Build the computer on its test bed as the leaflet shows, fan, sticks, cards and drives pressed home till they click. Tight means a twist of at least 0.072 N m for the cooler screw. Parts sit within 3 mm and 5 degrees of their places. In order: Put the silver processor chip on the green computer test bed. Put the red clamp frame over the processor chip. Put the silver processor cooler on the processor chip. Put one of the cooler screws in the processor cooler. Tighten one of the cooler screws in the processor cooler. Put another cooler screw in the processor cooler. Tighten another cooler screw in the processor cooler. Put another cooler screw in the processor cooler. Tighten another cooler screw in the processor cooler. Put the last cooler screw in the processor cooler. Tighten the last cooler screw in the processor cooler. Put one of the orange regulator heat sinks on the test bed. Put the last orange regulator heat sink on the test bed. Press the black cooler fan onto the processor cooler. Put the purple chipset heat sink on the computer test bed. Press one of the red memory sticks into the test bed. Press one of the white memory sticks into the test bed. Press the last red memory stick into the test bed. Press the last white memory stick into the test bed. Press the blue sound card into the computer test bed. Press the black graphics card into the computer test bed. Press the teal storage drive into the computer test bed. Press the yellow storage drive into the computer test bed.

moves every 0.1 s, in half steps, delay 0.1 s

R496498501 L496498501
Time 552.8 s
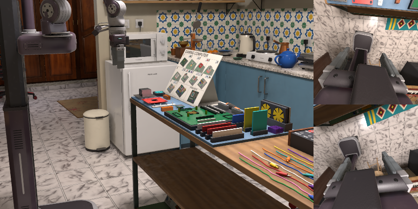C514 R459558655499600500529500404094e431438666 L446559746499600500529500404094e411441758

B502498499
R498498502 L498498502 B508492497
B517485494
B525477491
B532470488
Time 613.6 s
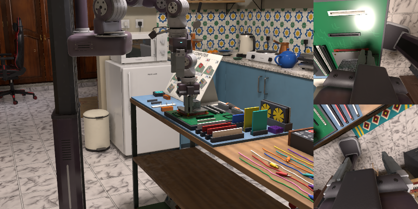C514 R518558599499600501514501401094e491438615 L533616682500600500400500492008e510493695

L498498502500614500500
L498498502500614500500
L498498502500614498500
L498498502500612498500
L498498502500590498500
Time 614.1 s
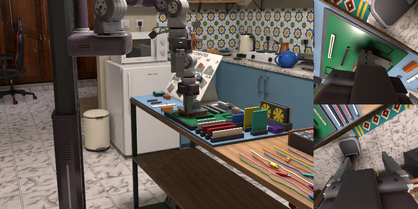C514 R518558599499600501514501401094e491438615 L533616682500600500445500584008e510493695

L498498502500560500510
L498498502500532500505
hold
hold
hold
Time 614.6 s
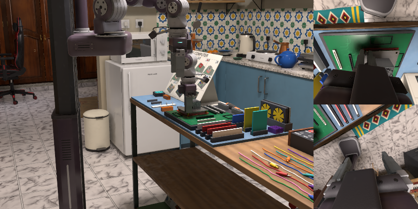C514 R518558599499600501514501401094e491438615 L533616682499600500481500598013e510493695

hold
L498498500500452500500
L498498498500406500500
L496498499500388500500
L496498501500384500500
L498498502500384500500
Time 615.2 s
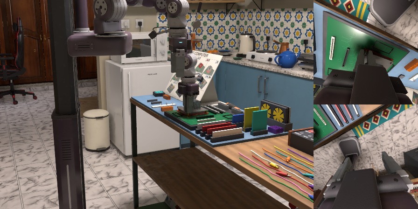C514 R518558599499600501514501401094e491438615 L533616681500600500441500581013e510493695

L500498502500384500500
L498498500500386500500
L498498500500386500500
L498496502500386500500
L498498502500384500500
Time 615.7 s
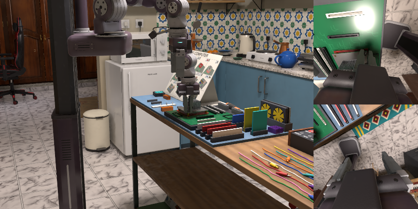C514 R518558599499600501514501401094e491438615 L533616681500600500403500476013e509493695

L498498502500386500500
L498498500500386500500
L498498500498386500500
L496498501498386500500
L496498503500384500500
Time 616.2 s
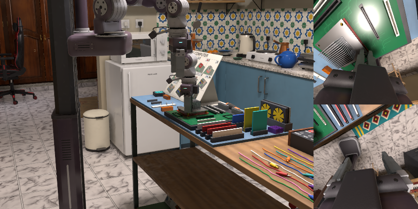C514 R518558599499600501514501401094e491438615 L533616681499600500475500403013e509493695

L496498503500384500500
L498500500500384500500
L498498500500386500500
L498498502500386500500
L498498502498386498500
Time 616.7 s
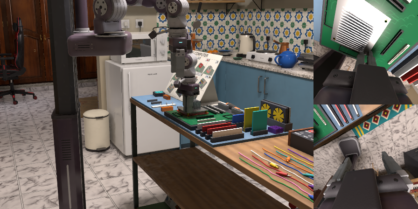C514 R518558599499600501514501401094e491438615 L533616681499600500574501432013e509493695

L498498500500386498500
L498498500500386500500
L498498502500386500500
L498498502500388500500
L498498502500410500500
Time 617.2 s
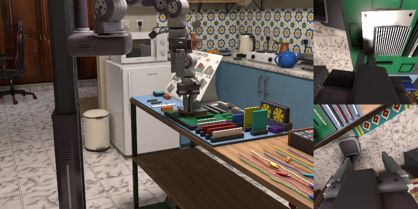C514 R518558599499600501514501401094e491438615 L533616681500600500595500531013e509493695

L498500502500438500487
L498498502500468498500
hold
L496498503500500500500
L496498503500508500500
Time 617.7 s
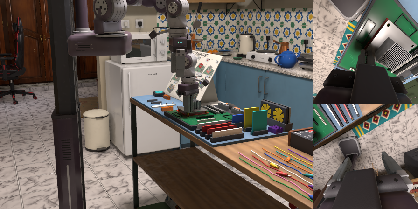C514 R518558599499600501514501401094e491438615 L533616682500600500568500573008e509493695

L496498503500548500500
L496498503500592500500
L496498503500612500500
L496498503500616500500
L498498502500616500500
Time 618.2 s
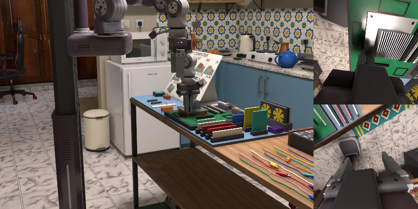C514 R518558599499600501514501401094e491438615 L533616682500600500597500525008e509493695

L498498502500616500500
L498498502500618500500
L498498502502618500500
L498498502502618500500
L498498502500616500500
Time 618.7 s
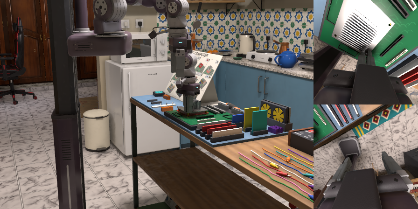C514 R518558599499600501514501401094e491438615 L533616682499600500567500426008e509494695

Re500500500 L498498502500616500500e505498497
L498498502500616500500
L498498502500616498500
L498498502500616498500
L498498502500618500500
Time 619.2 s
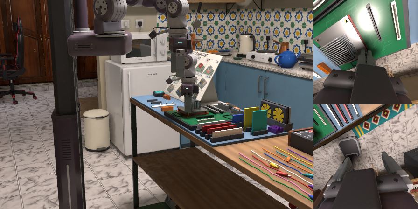C514 R518558599499600501514501401094e491438615 L533616682499600500466500406008e510493695

L498498502502616500500
L498498500502616498500
L498498500500614498500
L498498500500618500500
L498498500500616500500
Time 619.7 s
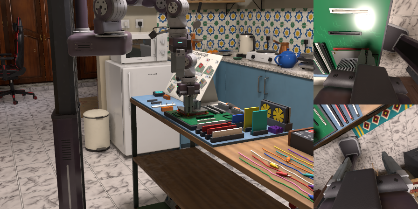C514 R518558599499600501514501401094e491438615 L533616682500600500401500487008e509493695

L498498500500616500500
L498498500500616498500
L498498500500616498500
L498496500500612500500
L498496500500590500500
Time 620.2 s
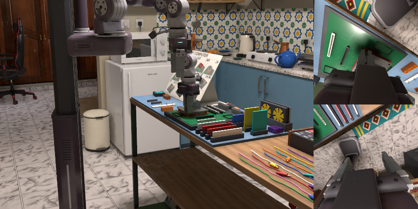C514 R518558599499600501514501401094e491438615 L533616682500600500442500582008e509493695

L496496501500562500510
L496496501500534500505
hold
L498498502
hold
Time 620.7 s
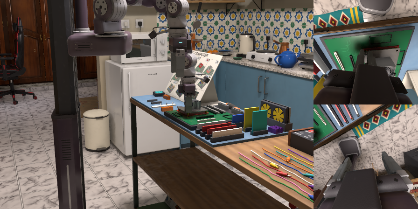C514 R518558599499600501514501401094e491438615 L533616682500600500489500599013e509493695

L498500502
hold
hold
hold
L498498500500452498500
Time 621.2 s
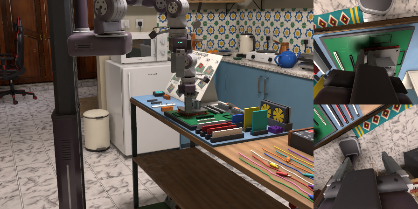C514 R518558599499600501514501401094e491438615 L533616682500600500489500599013e509493695

L498498500500404498500
L496498501498384500500
L496498501498384500500
L498498502500382500500
L498498502500382500500
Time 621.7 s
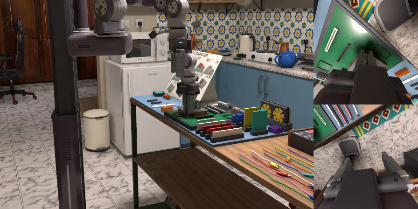C514 R518558599499600501514501401094e491438615 L533616682500600500416500554013e509493695

L498500502500384500500
L498500502500384500500
L496498501500384500500
L496498501498382500500
L498498502498384500500
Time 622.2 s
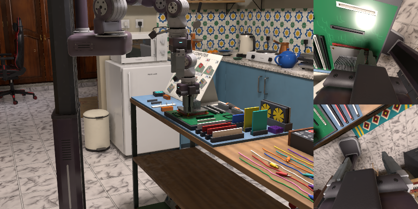C514 R518558599499600501514501401094e491438615 L533616682500600501413500450013e509494695

L498498502500384500500
L498498500500384500500
L498498500500382500500
L498498502498384500500
L498498502498384500500
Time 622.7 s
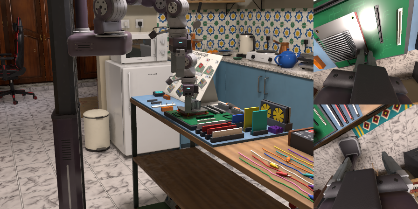C514 R518558599499600501514501401094e491438615 L533616682499600501504501400013e509494695

L498498500500384500500
Re500500500 L498498500500384500500e505498495
L498498500500384500500
L498498502500384500500
L498498502500384498500
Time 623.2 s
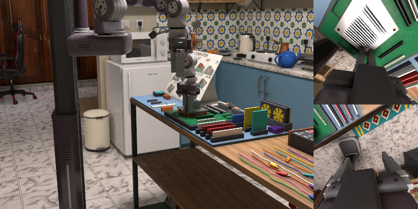C514 R518558599499600501514501401094e491438615 L533616682499600500590501457013e510493695

L498498500500384498500
L498498500500384500500
L498498502500388500500
L498498502500412500500
L498498502500438500487
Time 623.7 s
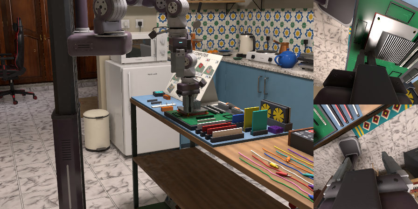C514 R518558599499600501514501401094e491438615 L533616682499600500582500557013e509493695

L498498502500466500500
hold
hold
L496498503500510498500
L496498503500550498500
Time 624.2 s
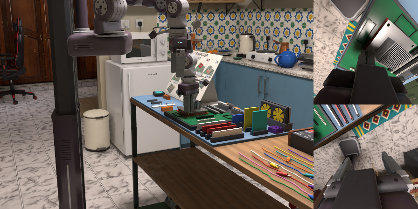C514 R518558599499600501514501401094e491438615 L533616682499600500569500573007e510493695

L496498503500592500500
L496498503500612500500
L496498503500618500500
L496498503502618500500
L496498503502616500500
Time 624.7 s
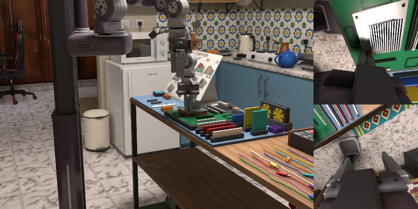C514 R518558599499600501514501401094e491438615 L533616682500600499600500491007e509493695

L498498502500616500500
L498498502500618500500
L498498502502618500500
L498498502502616500500
L498498502500616500500
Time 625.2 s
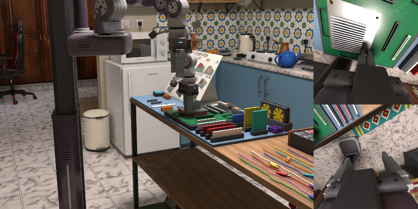C514 R518558599499600501514501401094e491438615 L533616682500600500538500407007e509493695

L498498502500618500500
L498498502500616500500
L498498502502616500500
L498498502502618500500
L498498502500618500500
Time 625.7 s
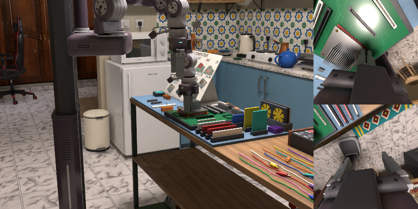C514 R518558599499600501514501401094e491438615 L533616682499600500435500424007e509493695

L498498502500616500500
L498498502500618498500
L498498502500618498500
L498498502500616500500
L498498502502618500500
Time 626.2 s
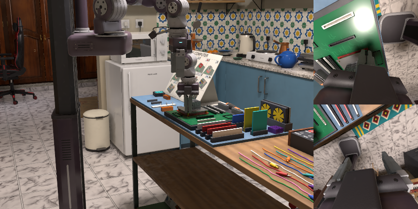C514 R518558599499600501514501401094e491438615 L533616682500600500403500523007e509493695

L498498500500618498500
L496498501500618498500
L496498501500614500500
L496498503500592500500
L498498502500564500500
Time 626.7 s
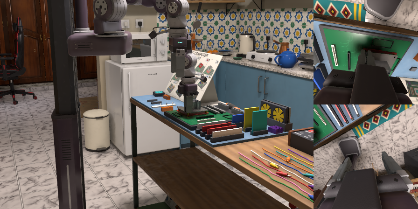C514 R518558599499600501514501401094e491438615 L533616682500600500472500596008e509493695

L498498502500534500500
L498498502500512500500
hold
hold
L498498502500500500510
L498498502500500500506
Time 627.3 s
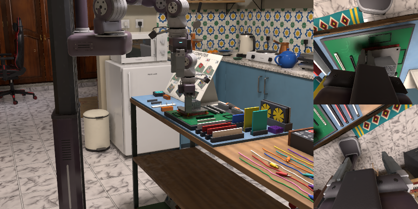C514 R518558599499600501514501401094e491438615 L533616682500600500493500600007e509494695

hold
hold
hold
hold
L496482501
L496464501
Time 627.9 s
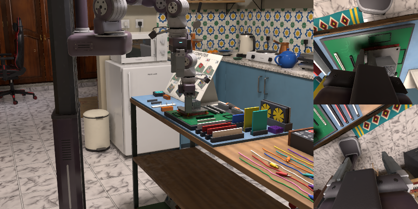C514 R518558599499600501514501401094e491438615 L533615682499600500493500600013e509494696

L498452502
L497448505500498500500
L491448516500482500500
L486452529500464500511
Re498500500 L480468541500448500500e504458520
